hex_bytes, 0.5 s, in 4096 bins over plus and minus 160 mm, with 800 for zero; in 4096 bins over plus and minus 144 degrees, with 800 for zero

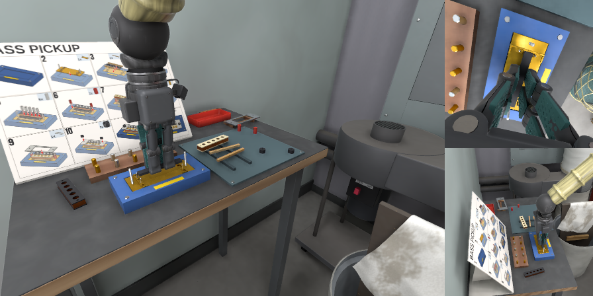R -125 224 397, 1 100 1, 60 0 -80, 11. Camera 274, 0 44 90, 100 -1 0

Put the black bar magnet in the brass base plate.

7DD814852800800800EF9
